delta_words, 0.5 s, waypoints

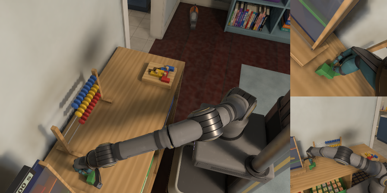R -223 842 288, 0 100 0, -97 0 25, 5, tips 13 30 104, 20 47 105, 5 49 105. Base. Camera 897, 0 79 61, 100 0 0

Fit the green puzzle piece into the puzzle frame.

R right 5 up 54 away 9 cw 1 close 5t501508498i499497499m500495498 B500500500
